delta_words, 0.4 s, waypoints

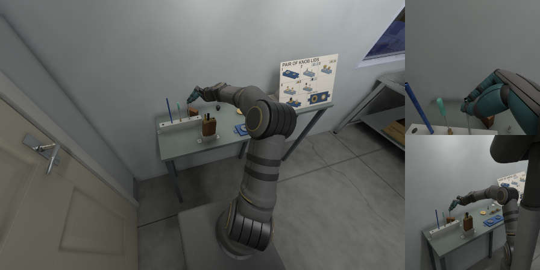R -71 484 635, -72 69 -2, -2 0 100, 0, tips 13 29 105, 14 43 105, 5 33 57. Camera 1450, 0 77 64, 100 0 0

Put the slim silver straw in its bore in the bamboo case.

R right 18 up 121 near 12 open 1t501508498i501494498m500500500
